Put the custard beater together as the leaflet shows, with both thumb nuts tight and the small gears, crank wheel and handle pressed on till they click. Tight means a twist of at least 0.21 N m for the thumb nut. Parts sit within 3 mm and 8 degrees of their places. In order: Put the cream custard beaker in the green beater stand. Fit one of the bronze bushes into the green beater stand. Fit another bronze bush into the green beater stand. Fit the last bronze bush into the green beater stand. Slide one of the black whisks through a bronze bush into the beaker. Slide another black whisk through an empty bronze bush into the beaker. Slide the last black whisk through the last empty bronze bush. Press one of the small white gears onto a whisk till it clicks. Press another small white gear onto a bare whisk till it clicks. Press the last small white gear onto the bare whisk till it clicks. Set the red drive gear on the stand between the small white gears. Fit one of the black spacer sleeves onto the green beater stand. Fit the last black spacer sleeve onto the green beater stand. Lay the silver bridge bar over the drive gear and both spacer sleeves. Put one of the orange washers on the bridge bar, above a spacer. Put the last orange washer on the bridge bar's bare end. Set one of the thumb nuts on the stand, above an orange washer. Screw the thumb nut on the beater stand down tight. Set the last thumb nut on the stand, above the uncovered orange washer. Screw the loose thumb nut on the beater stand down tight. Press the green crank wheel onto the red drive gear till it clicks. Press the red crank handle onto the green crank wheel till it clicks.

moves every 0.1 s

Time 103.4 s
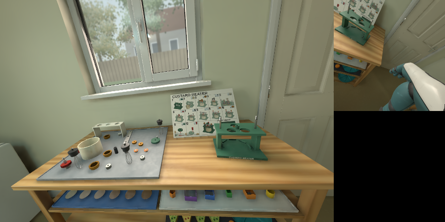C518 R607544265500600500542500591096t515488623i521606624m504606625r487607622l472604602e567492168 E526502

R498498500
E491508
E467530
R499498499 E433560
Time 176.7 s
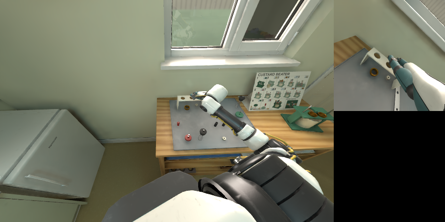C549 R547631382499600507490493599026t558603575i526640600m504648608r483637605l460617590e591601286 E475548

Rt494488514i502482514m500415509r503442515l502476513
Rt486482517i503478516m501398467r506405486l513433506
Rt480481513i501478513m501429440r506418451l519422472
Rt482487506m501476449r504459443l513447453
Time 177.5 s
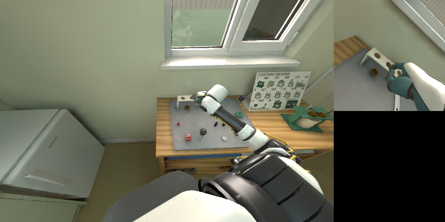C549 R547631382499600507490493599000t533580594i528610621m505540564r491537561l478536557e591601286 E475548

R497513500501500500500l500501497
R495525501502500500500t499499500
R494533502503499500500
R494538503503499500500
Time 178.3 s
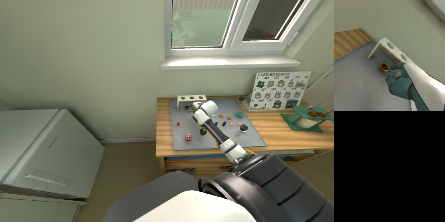C549 R544656384498599513488487598000t532578594i528610621m505541564r490538559l478537554e575619278 E475548

R499517500
R499509500
R499503499
hold
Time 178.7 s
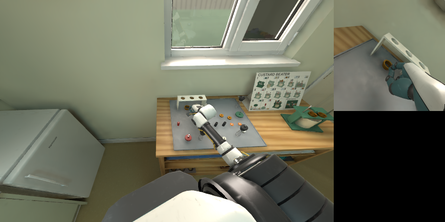C549 R544661384498599514488486598000t532578594i528610621m505541564r490538559l478537554e573621277 E475548

hold
R499499501
R498501506
R496503512
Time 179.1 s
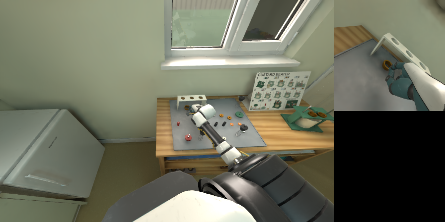C549 R544662386498599514488486598000t532578594i528610621m505541564r490538559l478537554e571621278 E475548

R495503515
R495504514
R496503513
R497503511
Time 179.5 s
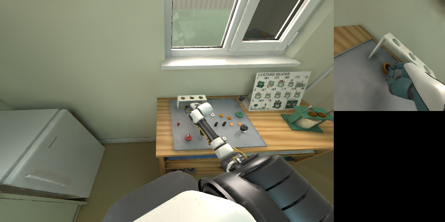C549 R542664391498599513488487598000t532578594i528610621m505541564r490538559l478537554e565622282 E475548

R497504508
R498506505
R499506502
R499505500
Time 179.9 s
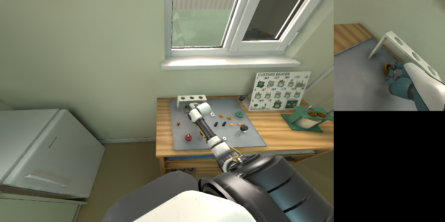C549 R542667394498599513488486598000t532578594i528610621m505541564r490538559l478537554e562623284 E475548

R499503499
R499502499
hold
hold
hold
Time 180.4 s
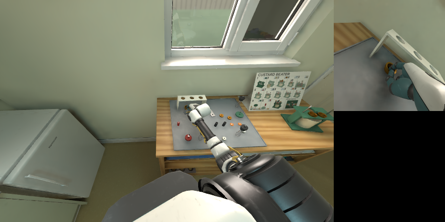C549 R542668394498599514488486598000t532578594i528610621m505541564r490538559l478537554e561623284 E475548

R499498497
R499498494
R500499491
R500499489
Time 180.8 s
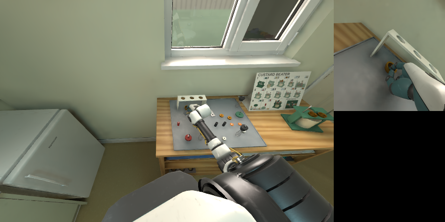C549 R542668391498599514488486598000t532578594i528610621m505541564r490538559l478537554e562624283 E475548

R500499486
R500498484
R500498484
R500499484
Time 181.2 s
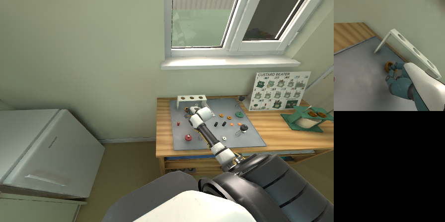C549 R542668385499599514488486598000t532578594i528610621m505541564r490538559l478537554e566624278 E475548

R500499486
R500499488
R500498491
R500498493
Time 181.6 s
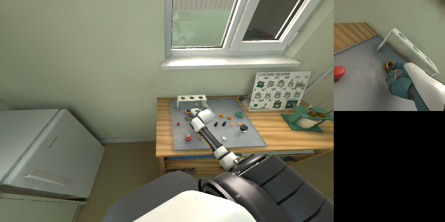C549 R542668381498599514488486598000t532578594i529610621m505541564r490538559l478537554e569624273 E475548

R499499496
R499499498
hold
hold
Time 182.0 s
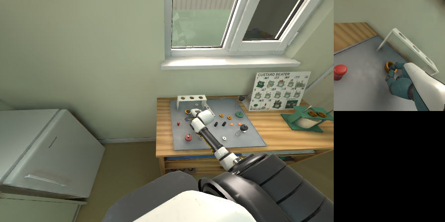C549 R542668380498599514488486598000t532578594i528610621m505541564r490538559l478537554e570624273 E475548

R499489500
R499479499500501500500
R499472499500507501500
R499474499500512501500
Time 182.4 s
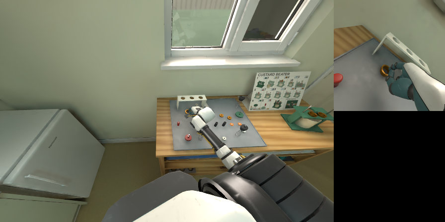C549 R542660380498599514494486599000t532578594i528610621m505541564r490538559l478537554e572622273 E475548

R499482500500510500500
hold
hold
hold
hold
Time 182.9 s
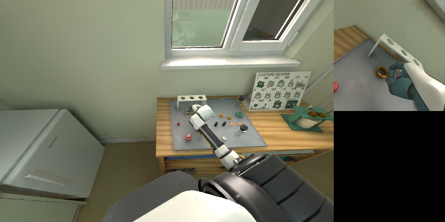C549 R542657380499599514500486599000t532578594i528610621m505541564r490538559l478537554e571623274 E475548

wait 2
Rt500494508i500499501m500499504
Rt497472524i498498502m500499522r500500501
Rt491443531i496497502m500526552r500501503l500500501
Rt485422521i496497502m501559555l501500502
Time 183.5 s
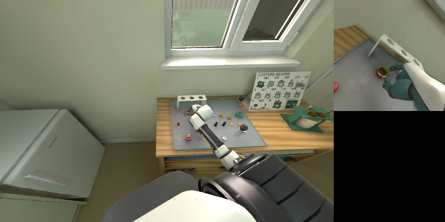C549 R542657380499599514500486599006t530553617i527608623m505540590r490538560l478537555e571623274 E475548

Rt486438507m501558536r500502505l501501504
Rt490462497m501542510
Rt496485496m500519500r500501503
Rm500509499
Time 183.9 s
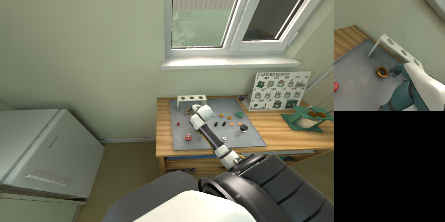C549 R542657380499599514500486599096t515490624i524606624m506603626r490540565l479538558e571623274 E475548

Rl500501501
R499497500t500505501i500495501m500497500
R499490500499506501500t500517501i500484501m500488500
R499480500499514501500i500485501m500488500
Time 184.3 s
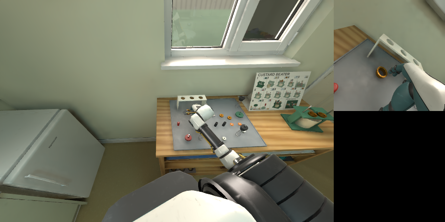C549 R542657380499599513501487599096t515491624i524603625m506604625r490540565l479539559e570623275 E475548

R498474499499519501500t499513500i500488500m500488500
R498473499499520501500m500488500
R498473500498520501500t500505500i500495500m500494500
R498473500498520501500i500495500m500495500
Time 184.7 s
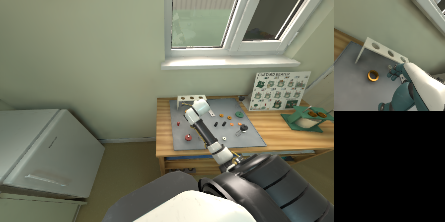C549 R542646380501599511531489595064t515508624i524587625m506586625r490540565l479539559e562625279 E475548

R498473498498520501500t500505500i500498500m501500500
R498476496498520500500t500501500i500498500m500498500
R496490498498520500500t500504500i499498500m500498500
R494508502498520501500t500499500i500499500
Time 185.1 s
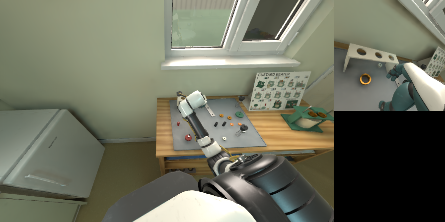C549 R542638379502600508557492582058t515511624i524584625m506585625r490540565l479539559e551626286 E475548

R493517508498520501500
R493517514498519500500
R494515519498519500500
R495513520499519501500
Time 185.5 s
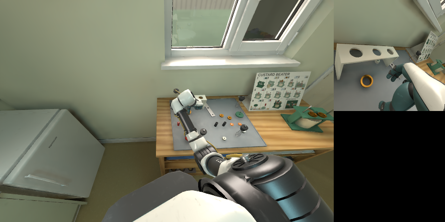C549 R540645384503600504578495563058t515511624i524583625m506584625r490540565l479539559e537625293 E475548

R495510521499520501500
R496508522499520501500
R496509522499520501500
R497511519499519501500
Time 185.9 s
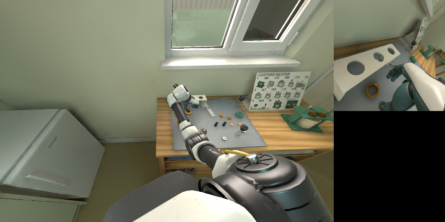C549 R538650394502600502592498538058t515510624i524583625m506584625r490540565l479539559e528617305 E475548

R497513512499515501500
R499514505499510500500
R500509499500505500500
R500503498
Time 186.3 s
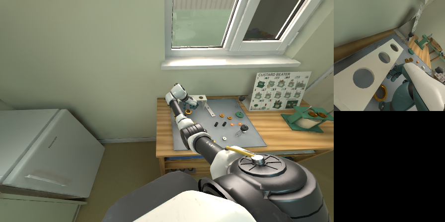C549 R537656397501600500597499522058t515510624i524583625m506584625r490540565l479539559e524610311 E475548

hold
hold
hold
R499505499
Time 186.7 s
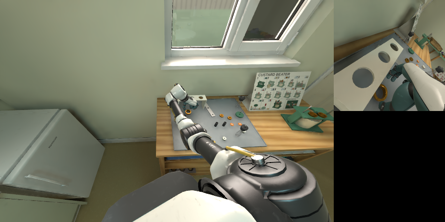C549 R537656397501600500597499522058t515510624i524583625m506584625r490540565l479539559e523610311 E475548

R498511499
R499514499500500501500
R499513499
R500511499
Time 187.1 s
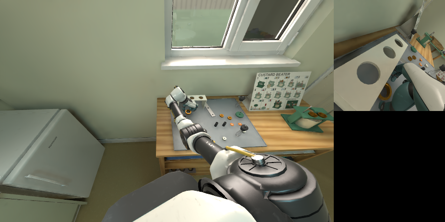C549 R537662397500600500597500522058t515510624i524583625m506584625r490540565l479539559e523610311 E475548

R499508499
R500503499
hold
R500498498
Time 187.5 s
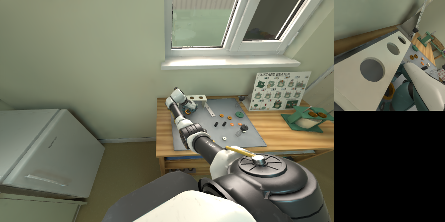C549 R537665398500600500597500523058t515510624i524583625m506584625r490540565l479539559e523610311 E475548

hold
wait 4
R500497498
hold
hold
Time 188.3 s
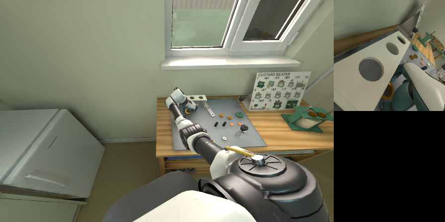C549 R537665397500600500597500523058t515510624i524583625m506584625r490540565l479539559e523610311 E475548

hold
Rt500505500i500495500m500495500
hold
Rt500505500i500495500m500495500
Rt500504500i500495500m500495500
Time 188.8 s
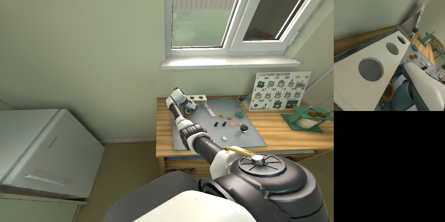C549 R537665397500600500597500523048t515515624i524578625m506579625r490540565l479539559e523610311 E475548

Rt500504500i500495500m500495500
Rt500504500i500495500m500495500
Rt500499500i500495500m500495500
Rt500501500i500499500m500499500
